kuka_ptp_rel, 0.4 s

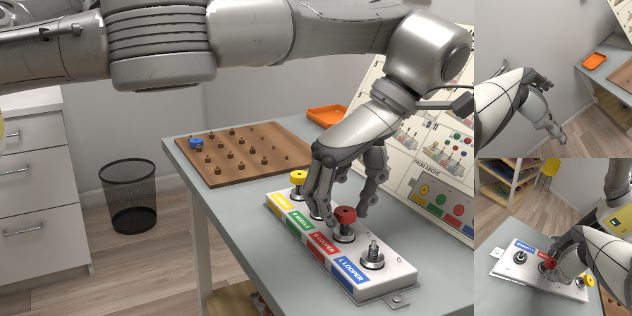R joints 90 56 -89 65 123 -115 -151, 643 -390 887, 0 1 -100, -100 2 0, 31, tips 15 27 134, 26 74 135, 7 74 135, -11 43 72. L joints 62 77 -23 123 79 -98 55, 584 339 1087, 0 0 -100, -100 0 0, 104, tips 9 10 133, 25 -112 135, 6 -113 135, -11 -113 131. Torso joints 572. Base. Camera 381 -900 1222, 20 89 -41, 97 -24 -4

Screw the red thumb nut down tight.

R: GRIP(24.6)
R: SET_thumb({thumb_x 1.1, thumb_y 4.4, thumb_z 0.0})
R: SET_index({index_x 0.0, index_y -3.4, index_z 0.0})
R: SET_middle({middle_x 0.0, middle_y -4.0, middle_z 0.0})
